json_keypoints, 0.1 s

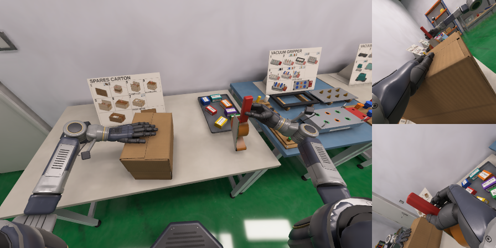R 533 -291 1023, 1 100 9, 100 -1 0, 16, tips 17 30 124, 23 61 126, 3 60 126, -12 59 122, -28 58 109. L 469 188 900, 10 -45 -89, -18 87 -46, 30, tips 55 -104 74, 27 -144 97, 4 -153 102, -18 -145 97, -40 -123 85. Base. Head -3 47. Camera 111 -5 1408, 68 -4 -73, -5 -100 0
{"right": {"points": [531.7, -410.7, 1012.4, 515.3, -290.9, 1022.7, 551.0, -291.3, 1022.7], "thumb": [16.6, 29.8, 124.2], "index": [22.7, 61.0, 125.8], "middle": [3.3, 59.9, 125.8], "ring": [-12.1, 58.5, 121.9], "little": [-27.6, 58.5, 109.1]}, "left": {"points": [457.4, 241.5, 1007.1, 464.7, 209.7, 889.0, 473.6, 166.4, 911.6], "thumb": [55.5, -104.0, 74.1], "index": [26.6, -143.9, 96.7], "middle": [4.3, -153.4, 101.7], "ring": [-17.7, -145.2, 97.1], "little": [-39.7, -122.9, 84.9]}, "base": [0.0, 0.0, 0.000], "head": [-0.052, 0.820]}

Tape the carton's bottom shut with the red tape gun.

{"right": {"points": [569.4, -433.4, 1018.8, 560.6, -315.9, 1043.6, 581.2, -316.1, 1043.7], "thumb": [14.7, 61.5, 111.0], "index": [20.4, 42.2, 118.2], "middle": [4.7, 50.5, 121.7], "ring": [-11.9, 53.1, 120.3], "little": [-27.4, 57.9, 108.9]}, "left": {"points": [458.0, 239.9, 1000.8, 465.4, 209.6, 882.4, 474.3, 167.0, 903.7], "thumb": [56.2, -103.1, 74.8], "index": [26.7, -142.9, 97.7], "middle": [3.0, -149.2, 106.3], "ring": [-17.7, -144.1, 98.3], "little": [-40.1, -122.6, 85.5]}, "base": [0.1, -0.1, 0.000]}
